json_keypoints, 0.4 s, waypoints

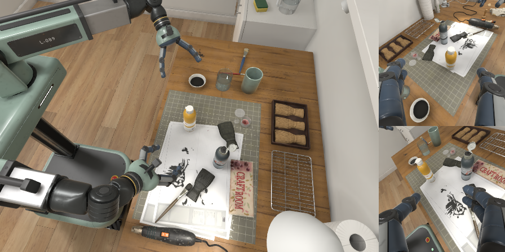R 621 7 232, 33 69 -64, 79 -58 -22, 78, tips 0 -48 145, 12 47 147, -12 47 147. L 590 374 254, 53 -60 -60, -81 -57 -14, 126, tips 0 75 145, 12 -74 147, -12 -74 147. Camera 734 -198 875, -9 46 -88, 98 19 0
{"right": {"points": [581.4, -76.5, 308.3, 582.8, 35.1, 242.5, 659.7, -21.4, 221.0], "thumb": [0.0, -48.3, 145.5], "index": [11.5, 46.6, 146.7], "middle": [-11.5, 46.6, 146.7]}, "left": {"points": [526.8, 446.7, 325.5, 531.2, 332.6, 243.6, 649.4, 416.1, 264.2], "thumb": [0.0, 75.1, 145.4], "index": [11.5, -74.1, 146.5], "middle": [-11.5, -74.1, 146.5]}}

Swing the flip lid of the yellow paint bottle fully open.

{"right": {"points": [563.3, 104.6, 241.4, 569.6, 199.7, 152.8, 647.4, 136.3, 147.3], "thumb": [0.0, -49.4, 145.2], "index": [11.5, 48.5, 146.6], "middle": [-11.5, 48.5, 146.6]}, "left": {"points": [618.2, 407.7, 291.1, 598.2, 304.7, 197.8, 726.9, 372.9, 209.2]}}
